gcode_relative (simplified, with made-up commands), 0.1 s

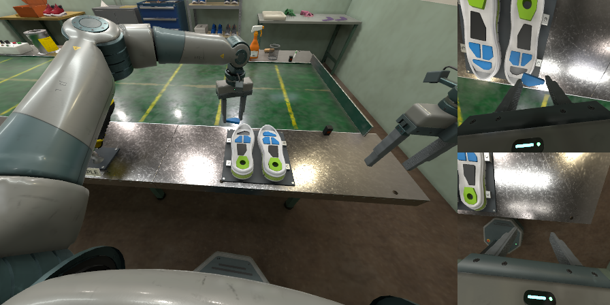R 441 -393 206, 0 0 -100, 0 -100 0, 88. L 680 70 129, 5 3 -100, -40 92 1, 63. Base. Head 8 49. Camera 133 9 544, 64 9 -76, 14 -99 0

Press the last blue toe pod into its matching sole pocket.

T2 G91 G1 X1.7 Y-10.1 Z-9.0 A0.0 B0.0 C1.7 S51.4
